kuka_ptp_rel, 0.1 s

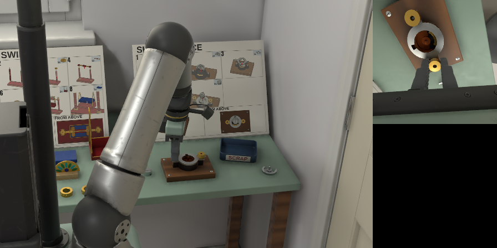R joints -44 34 23 103 -18 47 -86, 289 453 60, 0 0 -100, -31 -95 0, 18. Torso joints 399. Camera -40 -990 995, 21 85 -49, 98 -22 4

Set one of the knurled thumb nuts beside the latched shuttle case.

PTP_REL {A1 2.17, A2 0.72, A3 3.06, A4 0.00, A5 -2.53, A6 0.60, A7 -10.57}
GRIP(0.0)
